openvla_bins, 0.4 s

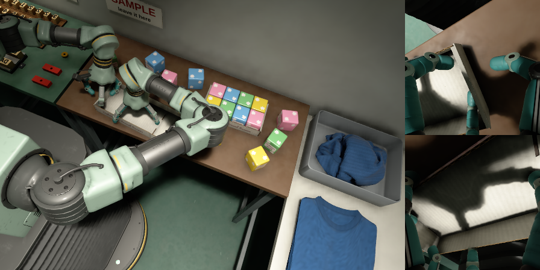R -245 -91 1008, -20 37 91, 4 93 -37, 142, tips 0 -84 145, 75 45 143, -75 44 144. L -380 -142 1009, -29 66 69, -92 -40 -1, 61, tips 0 35 137, 32 -18 137, -38 -22 139. Base. Camera 907, 9 -44 -90

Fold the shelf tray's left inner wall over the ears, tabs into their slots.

128 128 128 128 128 128 253 128 126 127 131 129 127 126 129 127 128 121 122 113 124 132 124 128 131 133 130 127 132 127 128 133 128 128 128
